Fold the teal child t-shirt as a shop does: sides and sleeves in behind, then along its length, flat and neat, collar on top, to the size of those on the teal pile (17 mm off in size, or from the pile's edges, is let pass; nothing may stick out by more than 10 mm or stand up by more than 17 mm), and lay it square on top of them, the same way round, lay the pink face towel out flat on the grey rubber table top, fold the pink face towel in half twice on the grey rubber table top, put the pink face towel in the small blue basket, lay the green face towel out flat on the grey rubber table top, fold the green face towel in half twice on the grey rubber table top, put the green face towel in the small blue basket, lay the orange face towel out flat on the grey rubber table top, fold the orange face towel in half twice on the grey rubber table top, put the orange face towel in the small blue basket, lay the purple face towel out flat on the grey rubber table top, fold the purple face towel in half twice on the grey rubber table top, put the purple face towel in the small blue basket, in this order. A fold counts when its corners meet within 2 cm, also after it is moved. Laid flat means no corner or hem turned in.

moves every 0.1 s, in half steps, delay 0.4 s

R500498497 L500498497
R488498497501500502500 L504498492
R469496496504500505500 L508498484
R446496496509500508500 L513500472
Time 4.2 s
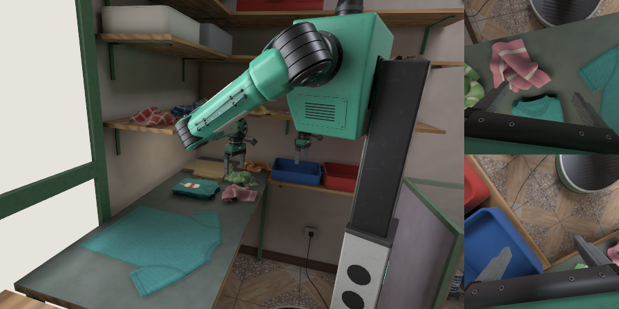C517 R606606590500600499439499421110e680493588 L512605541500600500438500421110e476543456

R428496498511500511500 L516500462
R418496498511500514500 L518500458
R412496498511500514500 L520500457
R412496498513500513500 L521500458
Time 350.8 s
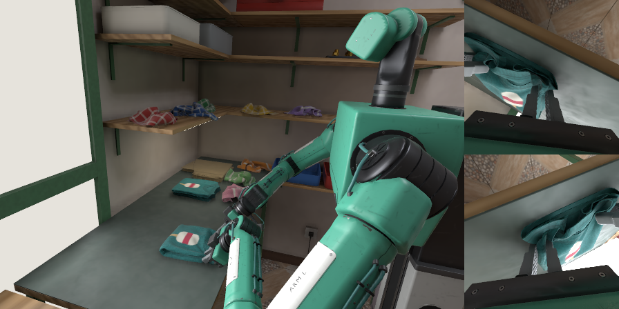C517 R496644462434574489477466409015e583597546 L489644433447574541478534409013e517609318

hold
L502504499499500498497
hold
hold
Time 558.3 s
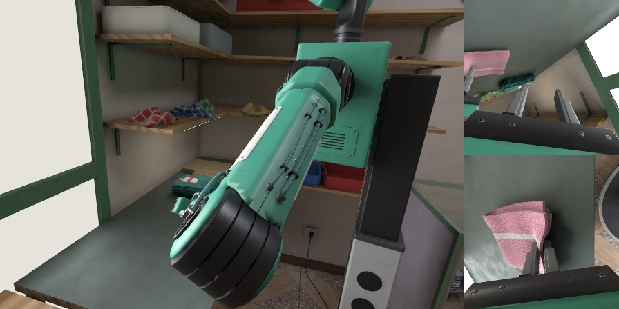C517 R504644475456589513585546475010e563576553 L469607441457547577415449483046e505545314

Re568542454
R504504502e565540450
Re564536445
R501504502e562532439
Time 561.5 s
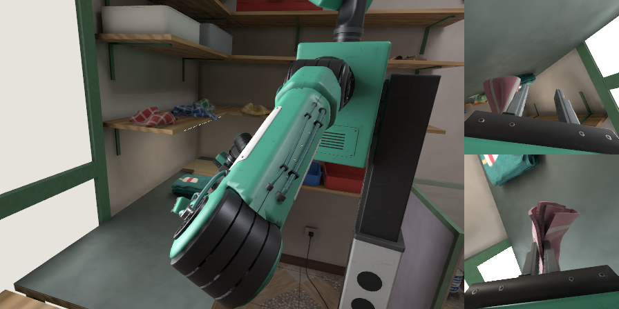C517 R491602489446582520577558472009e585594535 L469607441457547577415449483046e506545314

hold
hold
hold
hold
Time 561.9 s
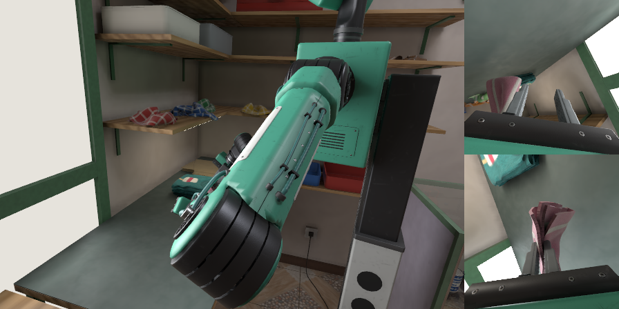C517 R491602489446582520577558472009e585594535 L469607441457547577415449483046e506545314

R508494524501502504500
R515488549503506508500
R524482573505508509500
R528480588506510511500
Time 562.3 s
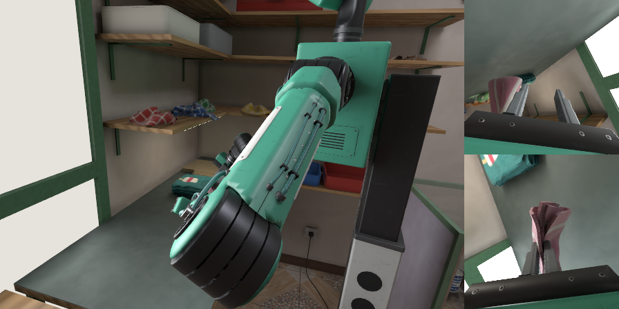C517 R491602489446582520577558472009e585594535 L469607441457547577415449483046e506545314

R530478593507510512500
R530478593507510512500
R531478595505512514500
R531478595505512514500
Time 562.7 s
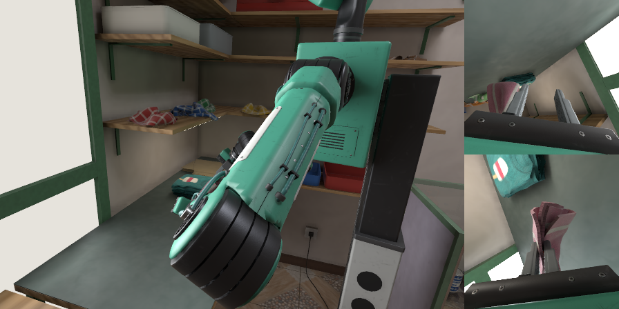C517 R494600500443578524572562470009e590593541 L469607441457547577415449483046e506545314

R530478593507510512500
R530478593507510512500
R530478593507510512500
R530478591506510511500
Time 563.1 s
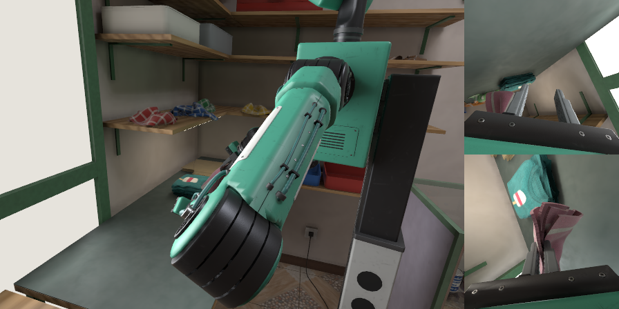C517 R499596519439573531565569468009e603588554 L469607441457547577415449483046e506545314

R524480573505508509500
R515488549503506508500
R508494524
R505496506501502502500
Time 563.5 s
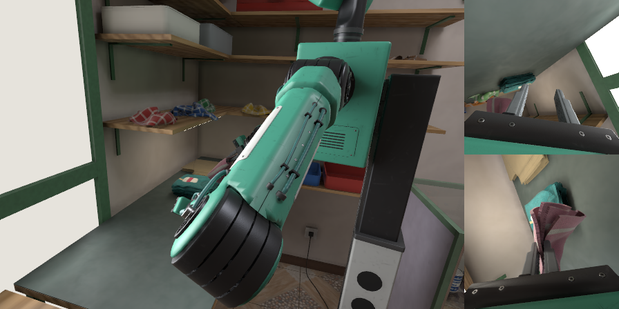C517 R505592539435565539556576466009e617580565 L469607441457547577415449483046e506545314

hold
R502498499
hold
hold
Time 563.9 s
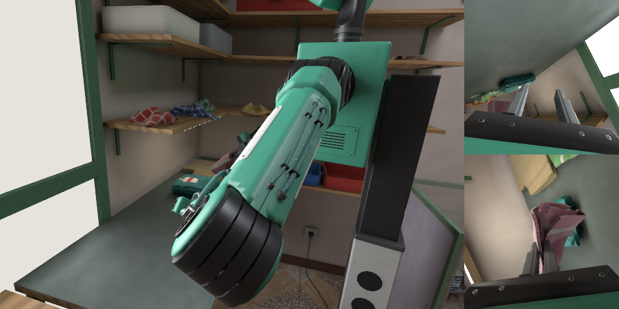C517 R509589551434561544551579466009e625573571 L469607441457547577415449483046e506545314

hold
hold
hold
hold
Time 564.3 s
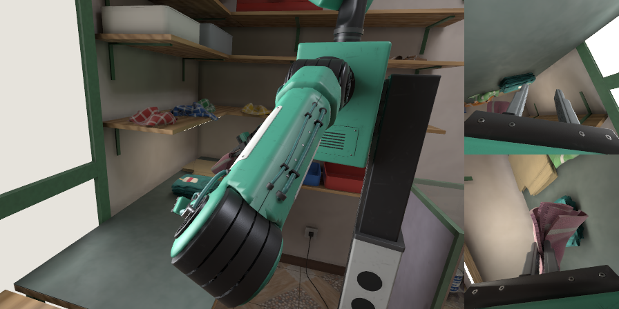C517 R509589551434561544551579466009e625574571 L469607441457547577415449483046e506545314

hold
hold
hold
hold
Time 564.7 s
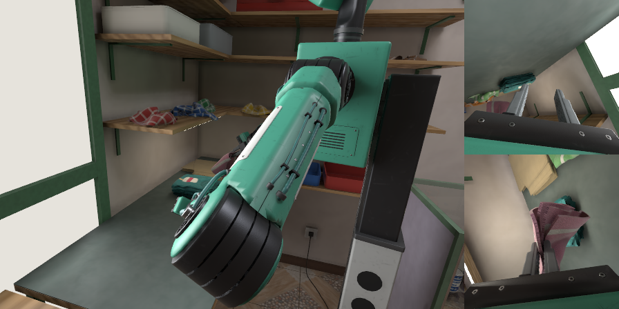C517 R509589551434561544551579466009e625574571 L469607441457547577415449483046e506545314

hold
hold
hold
hold
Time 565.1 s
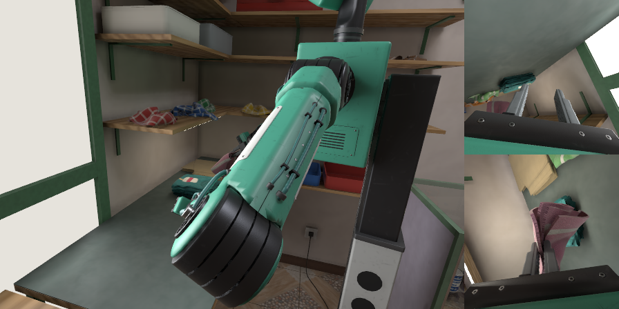C517 R509589551434561544551579466009e625574571 L469607441457547577415449483046e506545314

B500500499
B500500493
B500500483
B500500471
B500500459
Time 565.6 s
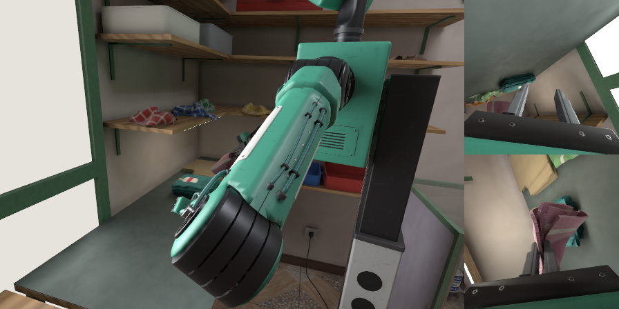C517 R509589551434561544551579466009e625574571 L469607441457547577415449483046e506545314

B500500449
B500500441
B500500434
B500500429
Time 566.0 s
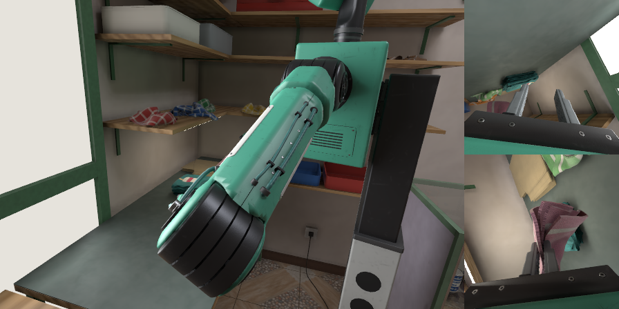C517 R513589554436561546550579464009e631574569 L469607445460547579415449486046e499545318

B500500425
B500500423
B500500423
B500500425
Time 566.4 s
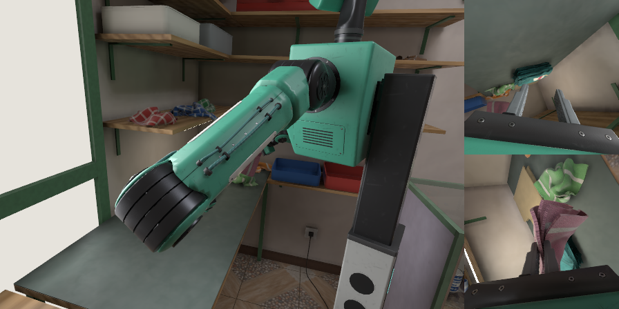C517 R532589566444561556543579456009e654574561 L472607466473547584414449501046e480545337

B500500429
B500500435
B500500442
B500500450
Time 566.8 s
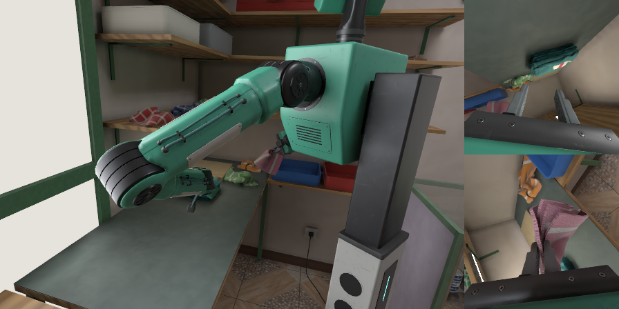C517 R567589577460561569530579447009e680573544 L483607497495547588417449523046e459545366

B500500460
B500500471
B500500483
hold
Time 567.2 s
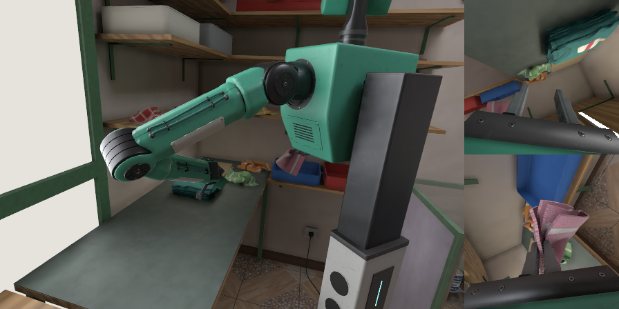C517 R593589580473561575520579442009e699573525 L495607516511547588422449537046e447545395

hold
B500500500
hold
R507500509501504502500
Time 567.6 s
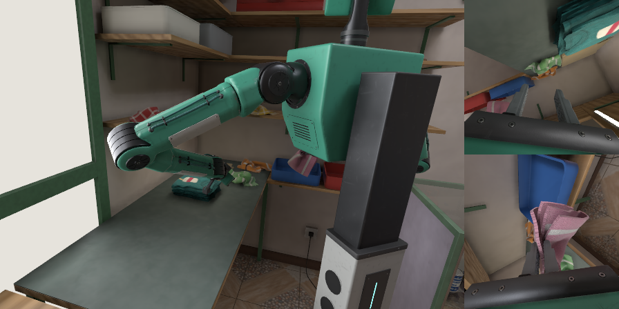C517 R609589580482561577514579440009e707573515 L504607527521547586427449546046e444545409

R517504525506510501500
R526506546508518501500
R535510564511524501500
R541510575513528500500
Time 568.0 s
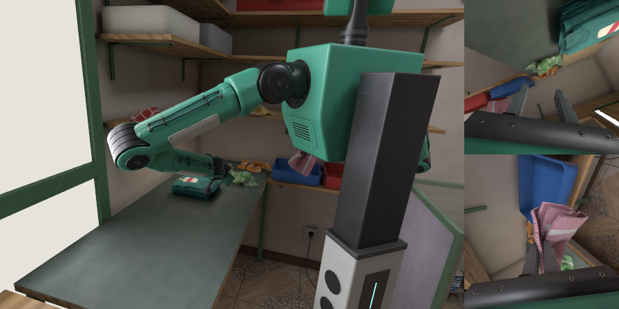C517 R609589580482561577513579440009e707574514 L504607527522547586427449546046e444545409

R540510578513528500500
R539510576511526501500
R539508576508524501500
R536508576504520502500
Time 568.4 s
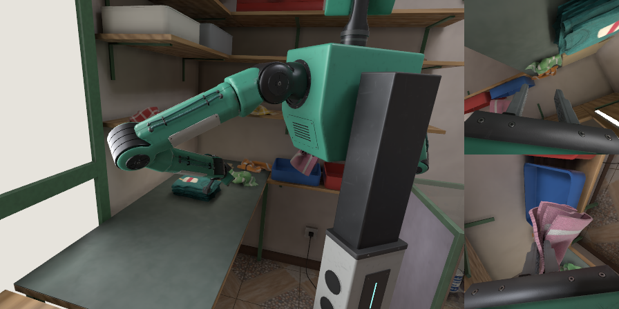C517 R614591589492557582506582444009e705575515 L504607527522547586427449546046e444545409

R536510576501518502500
R535510574500518500500
R533508575502518499500
R529506566500514500500
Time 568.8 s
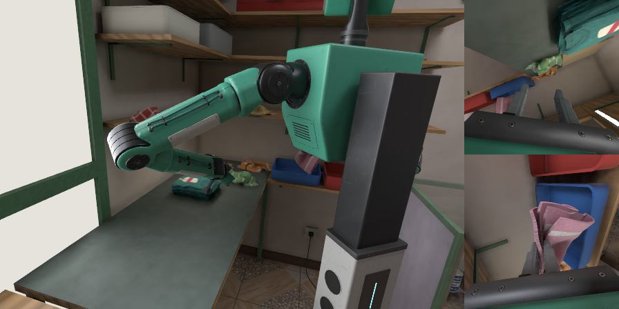C517 R622593607508550586495586450009e700577517 L504607527522547586427449546046e444545409

R520504548500510500500
R514502527501506502500
R506498508501504502500
hold
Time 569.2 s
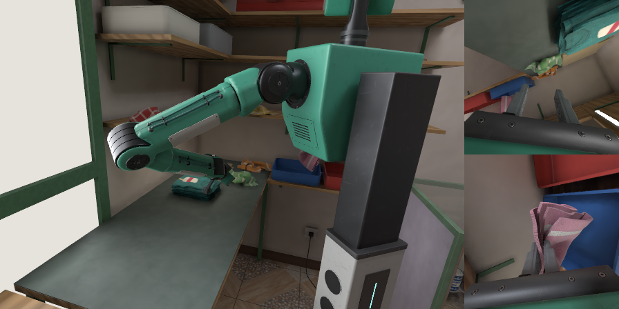C517 R629596624520550584489587451009e694578524 L504607527522547586427449546046e444545409

R500498497
hold
hold
hold
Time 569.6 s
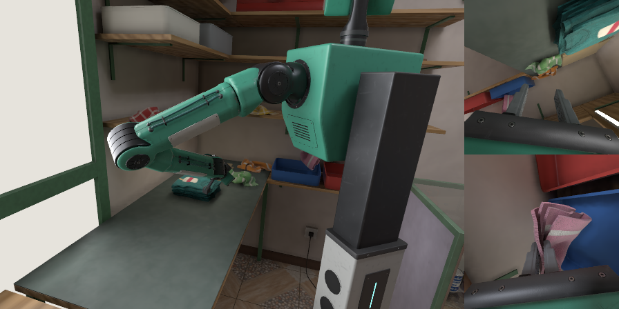C517 R632597632525550583486587452009e691577527 L504607527522547586427449546046e444545409

hold
hold
hold
hold
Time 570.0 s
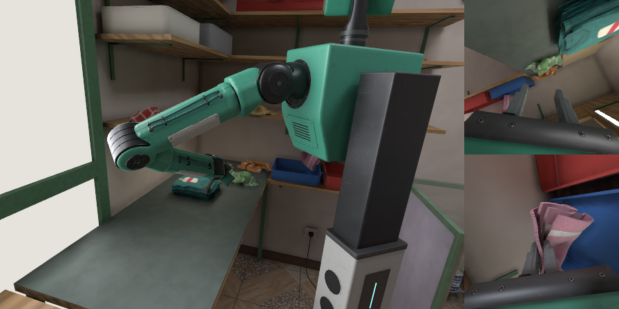C517 R632597632525550583486587452009e690577527 L504607527522547586427449546046e444545409

hold
hold
hold
hold
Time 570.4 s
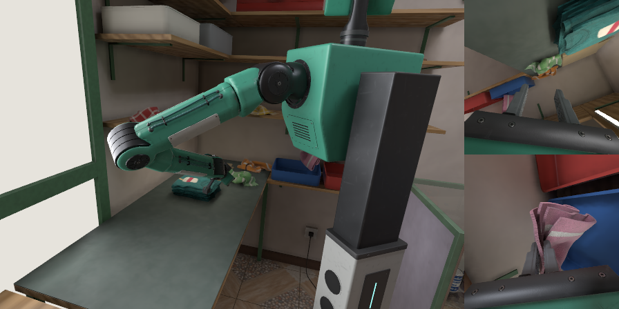C517 R632597632525550583486587452009e690577527 L504607527522547586427449546046e444545409

hold
hold
hold
hold
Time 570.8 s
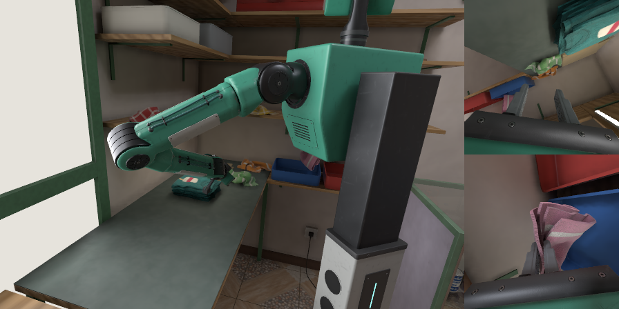C517 R632597632525550583486587452009e690577527 L504607527522547586427449546046e444545409

hold
hold
Re489510493
Re472530477
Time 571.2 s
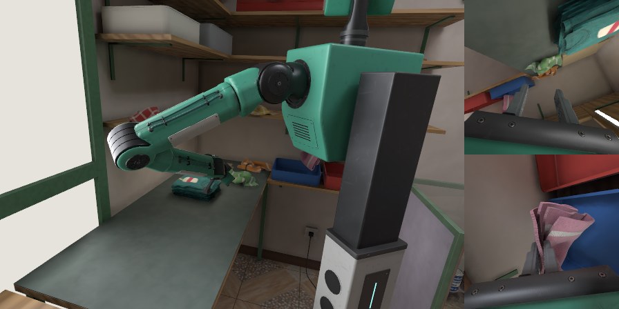C517 R632597632525550583486587452009e690577527 L504607527522547586427449546046e444545409

R499498498e456544463
Re445546459
Re442544459
Re441540460
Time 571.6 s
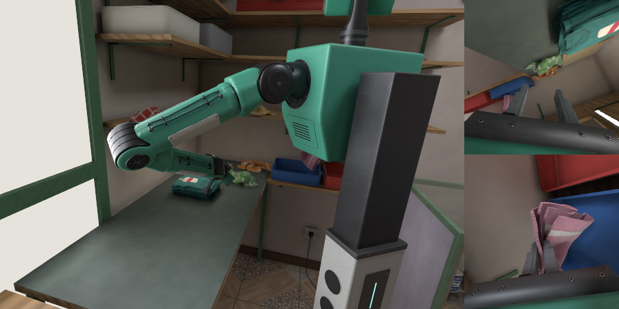C517 R632597632525550583486587452009e690578526 L504607527522547586427449546046e444545409

R503500498e458526472
Re483510491
hold
hold
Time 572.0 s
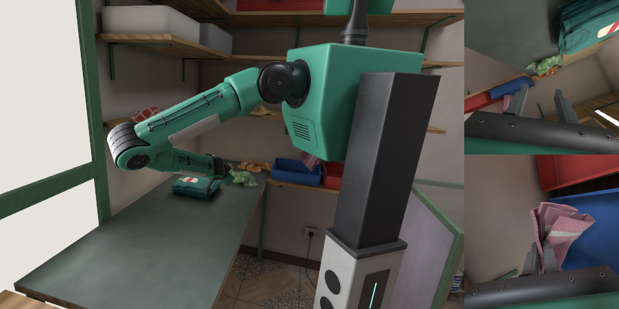C517 R632597632524550583486586452009e679588518 L504607527522547586427449546046e444545409

hold
R500498497
R500498497500498500500
R504498505498494501500
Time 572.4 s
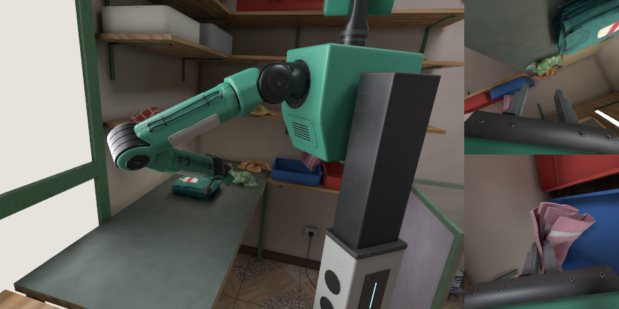C517 R632597632525550583486587452009e674591514 L504607527522547586427449546046e444545409

R511500514496486501500
R517502525493478501500
R519504531493472501500
R520506535491468502500
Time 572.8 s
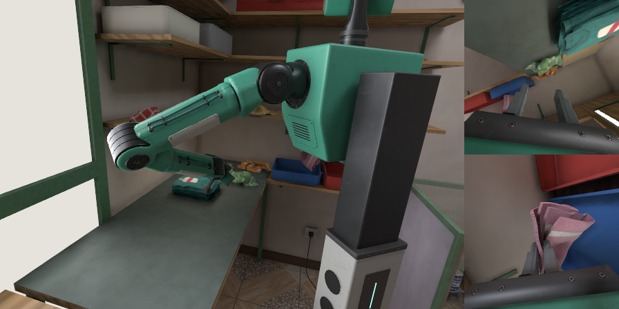C517 R632597632524550583486587452009e674591514 L504607527522547586427449546046e444545409

R520508535491468502500
R519508534491468502504
R520510532490468500500
R521510534490466500500
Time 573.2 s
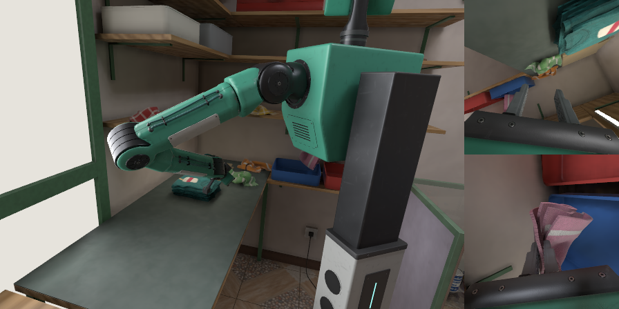C517 R635598638509554583495584446009e682587517 L504607527522547586427449546046e444545409

R523514536490468500500
R524520537489468499504
R527526538488468497500
R522532531489472496500
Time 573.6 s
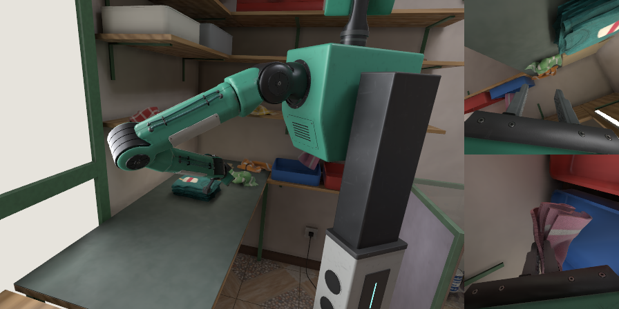C517 R638601645492559580507580441008e694578523 L504607527522547586427449546046e444545409

R515538519489474496500
R504538505490484497500
R498532497493496498500
R494518495495502496500
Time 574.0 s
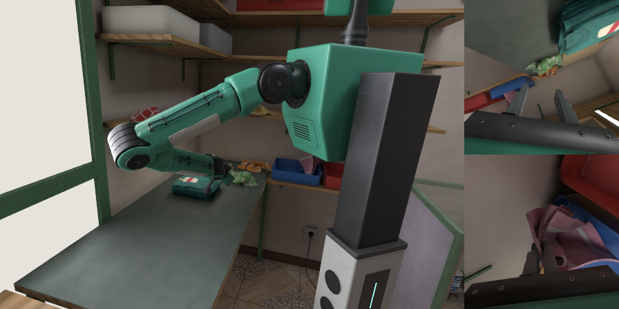C517 R644605654474566571523575438007e701566532 L504607527521547586427449546046e444545409

R496504495
hold
hold
hold
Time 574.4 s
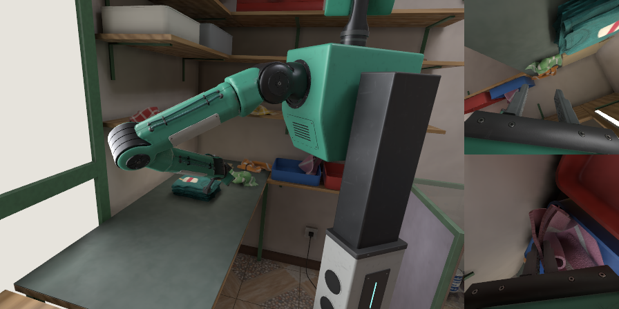C517 R645615656468571562532570436007e700563537 L504607527522547586427449546046e444545409

hold
hold
hold
hold
